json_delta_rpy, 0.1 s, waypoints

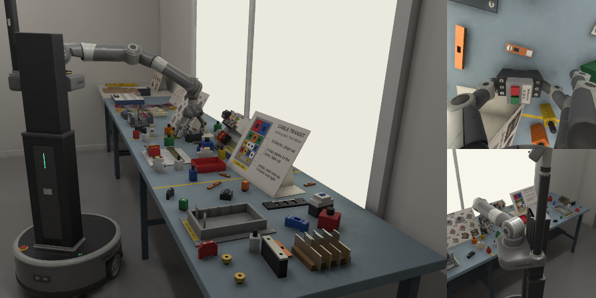R 247 -694 50, 0 -1 -100, -63 78 0, 81, tips 0 -57 176, 30 102 173, 0 48 178, -30 101 174. Base. Camera -1871 -1135 608, 95 11 -29, 13 -99 3

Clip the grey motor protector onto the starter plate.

{"arm": {"position": {"x": -12.5, "y": 3.2, "z": 57.7}, "rotation": {"roll": 0.0, "pitch": 0.0, "yaw": 9.8}, "grip": 0.44, "thumb": {"thumb_x": 0.0, "thumb_y": 20.6, "thumb_z": -2.0}, "index": {"index_x": 0.0, "index_y": -3.5, "index_z": 1.4}, "middle": {"middle_x": 0.0, "middle_y": -31.1, "middle_z": -6.5}, "ring": {"ring_x": 0.0, "ring_y": -5.8, "ring_z": 2.2}}}
